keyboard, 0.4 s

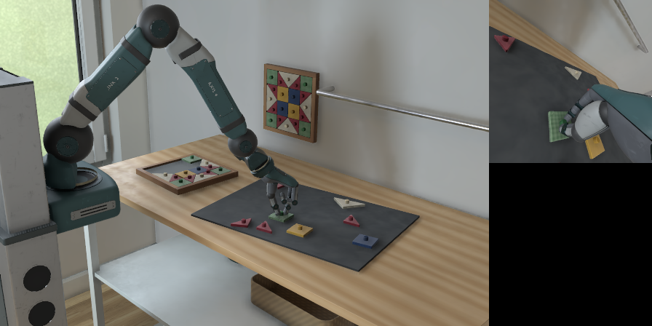R 102 680 1502, 0 100 0, 98 0 22, 1, tips 15 35 124, 16 57 126, 7 44 70. Base. Camera 710, 0 34 94, 100 0 0

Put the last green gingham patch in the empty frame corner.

> a40 r35 w36 k1 q6 x1
